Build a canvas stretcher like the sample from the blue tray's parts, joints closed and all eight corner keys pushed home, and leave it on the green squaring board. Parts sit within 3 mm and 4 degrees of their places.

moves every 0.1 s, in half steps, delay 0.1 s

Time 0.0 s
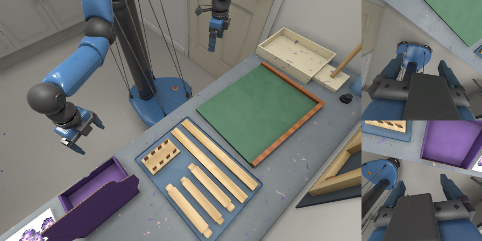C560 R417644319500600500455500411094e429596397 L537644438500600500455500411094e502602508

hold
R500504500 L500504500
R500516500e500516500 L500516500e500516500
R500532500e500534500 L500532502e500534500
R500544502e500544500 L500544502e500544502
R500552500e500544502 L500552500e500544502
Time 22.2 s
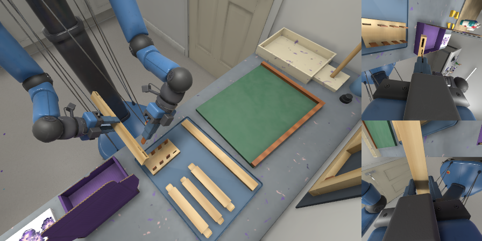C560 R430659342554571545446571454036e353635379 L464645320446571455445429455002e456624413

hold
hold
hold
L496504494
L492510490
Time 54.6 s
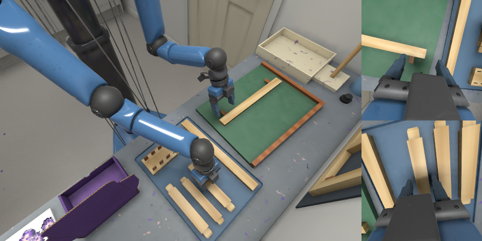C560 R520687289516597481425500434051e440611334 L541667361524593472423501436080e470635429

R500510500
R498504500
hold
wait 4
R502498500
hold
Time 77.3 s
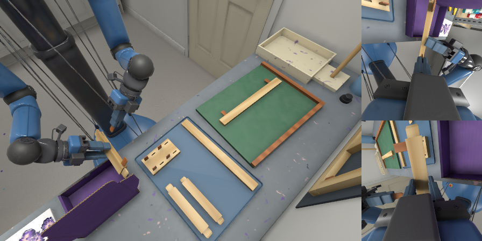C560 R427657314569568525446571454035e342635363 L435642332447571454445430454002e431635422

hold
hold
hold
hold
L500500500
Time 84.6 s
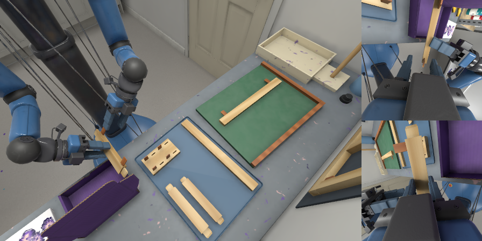C560 R426658314567570524445569453035e342634363 L435648331453575453441434453048e429635427

R450522469463500542500 L591536433506494472500
R442522467459500549500 L593536433506492470500
R442518469459500549500 L593536435506492470500
R446516471463500546500 L593536435506492470500
R456512475470500536500 L593536435506492470500
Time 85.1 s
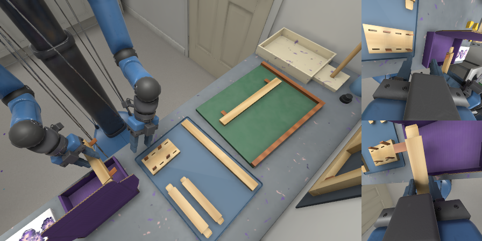C560 R412663305532595495426522437035e340634362 L460658313478587456430454446048e438634409

R468508480478500526500 L593536435506492470500
R482504490488500514500 L593536433506492468500
L593534433506492468500
L593534435506492470500
R500500502500500500500 L593534435504492470500
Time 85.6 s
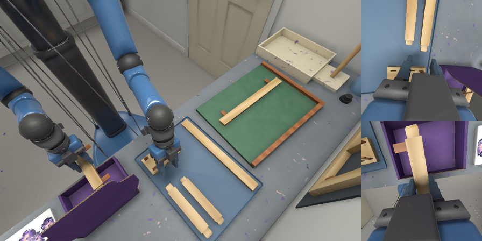C560 R406665302516597482424500435035e339634361 L485668295506592460424478439048e446628391

L587530439504494470500
L579528445504494474500
L563522453504494478500
L546516465502496484500
R500498500 L522508482500498490500
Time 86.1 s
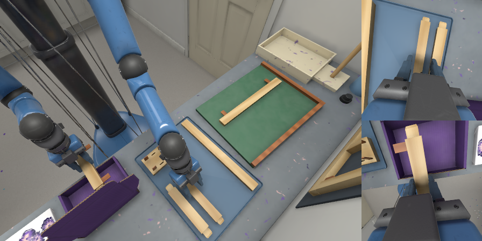C560 R406665302516597482424500435035e339634361 L508676280530589465425499434048e455614372

hold
hold
hold
L500500500
L500504498
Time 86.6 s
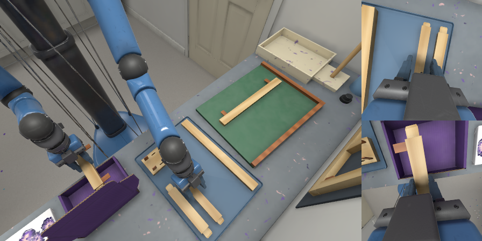C560 R406665302516597482424500435035e339634361 L508676279531588465425500433048e455614371

L498524498
L498546500
L498550502
L500544500
L500534500
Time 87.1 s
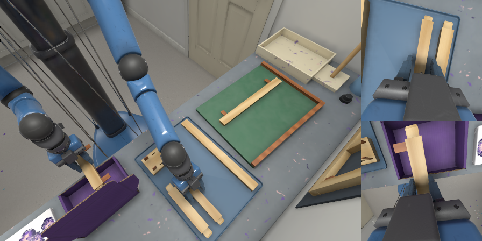C560 R406665302516597482424500435035e339634361 L508685279531588465425500433048e456612369

L498524502
L498510500
L500502500
hold
hold
hold
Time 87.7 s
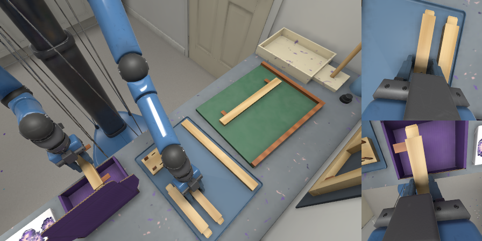C560 R406665302516597482424500435035e339634361 L508690279531588465425500433048e457610367

hold
L500500498
hold
hold
L500500500
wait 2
L500500500500500500460
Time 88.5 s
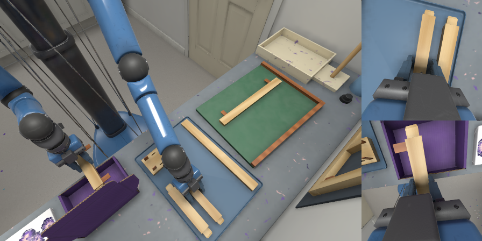C560 R406665302516597482424500435035e339634361 L508690278531588465425500433048e457609367

L500500500500500500460
L500498500500500500460
hold
L500500502500500500460
L500500502
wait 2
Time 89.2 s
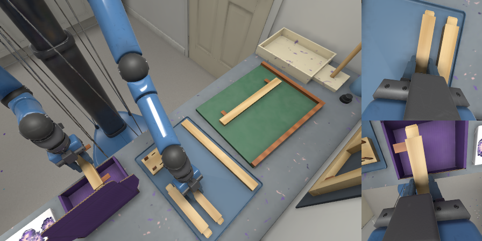C560 R406665302516597482424500435035e339634361 L508690279531588465425500433031e458609367

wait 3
L500460500
L494422506
L474422526500502500500
L455442549
L439458567
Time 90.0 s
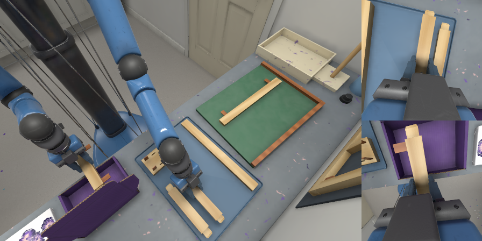C560 R406665302516597482424500435035e339634361 L506678281531588465425500434031e454616374

L427470579500502500500
L417478587
L415478589
L417480589
L421482585500502500500
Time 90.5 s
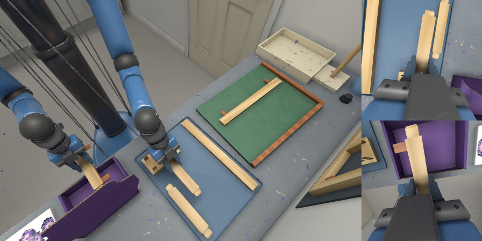C560 R406665302516597482424500435035e339634361 L486669303531588464424500435031e440631397

L433484575
L447486559
L464492536
L484496514
hold
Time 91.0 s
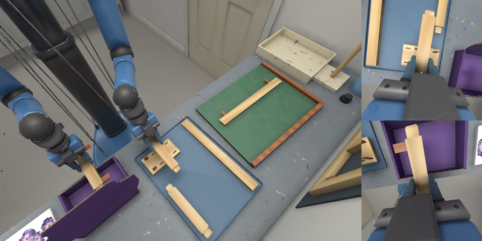C560 R406665302516597482424500435035e339634361 L470665321531588464424500435031e432635417

hold
hold
hold
B500501500
B500505500
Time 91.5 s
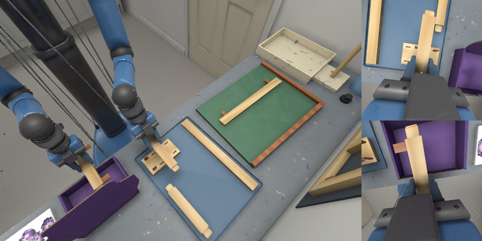C560 R406665302516597482424500435035e339634361 L470665321530588464424500435031e432635416

B500510499
B499516499
B499521499
B499527499
B499532498
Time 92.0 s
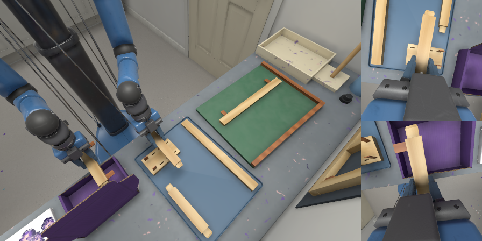C560 R411665306516597482424501435035e344634366 L474665324531588464424500435031e437635421

L502500502 B499536498
B499539498
B499543498
B498547498
B498551497
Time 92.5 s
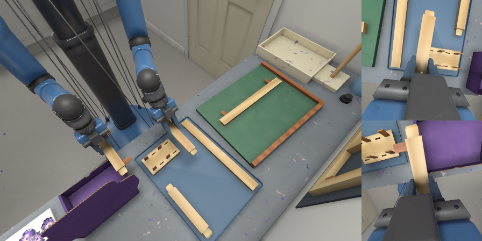C560 R427665321516597482423500436035e363634383 L491666339530588464423500436031e456635437

B498554497
B499556497
B498558497
B498560497
B498561497
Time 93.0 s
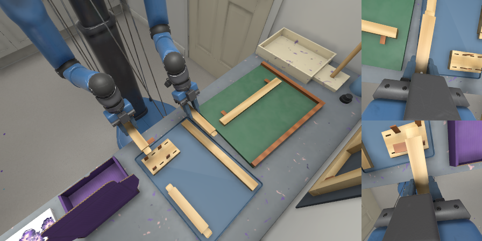C560 R449665341515597481422500437035e386634404 L513666359530588463422500437031e480635457

B498562497
B498562497
B498562497
B499561497
B498559497
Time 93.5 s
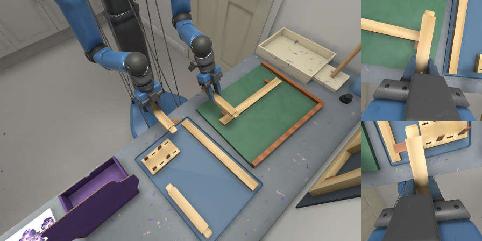C560 R474665364515597481422500438035e411634427 L538665380529588463422500438031e506635479

B498557497
B498555497
B499553497
B499550497
B499547498
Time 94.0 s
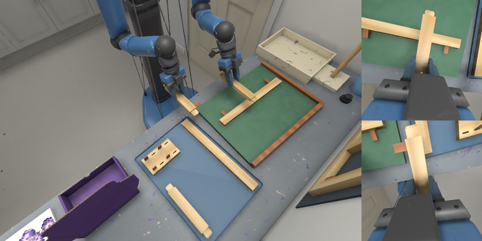C560 R494665381515597481421500439035e430634443 L559665397529588463421500439031e525635494

B498543498
B498539498
B499534498
B499530498
B499525499
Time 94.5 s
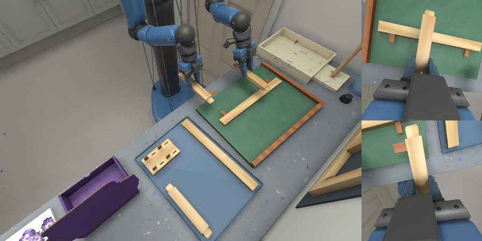C560 R511665396515597481420500439035e447634458 L576665411528588462421500439031e543635508

B499520499
B500514499
B500509499
hold
hold
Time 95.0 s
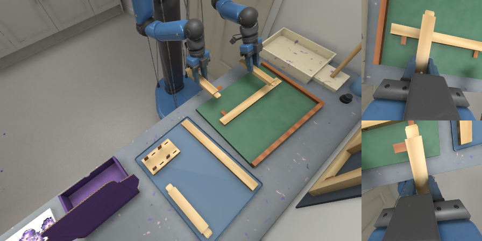C560 R519665402515597481420500440035e455634464 L583666417528588462420500440031e551635514

hold
hold
hold
hold
R528498470 L468516502
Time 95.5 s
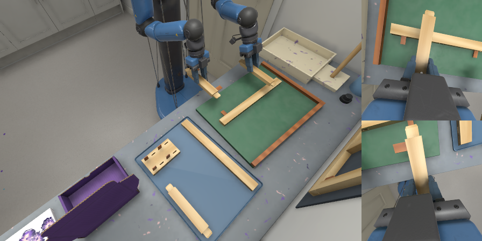C560 R518665401515597481420500440035e455634464 L583665416528588462420500440031e551635514

R553500437 L432534501
R567500419 L410546501502500500500
R569500417 L406550501
R559498429 L420554501
R543496449 L440552503
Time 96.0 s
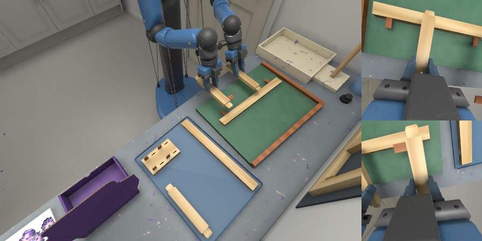C560 R533665384515597481420500440035e473634447 L563676417529588463420501439031e549635518

R522496476 L468544504
R506498494498502500500 L490536502500500502500
L498520502
hold
hold
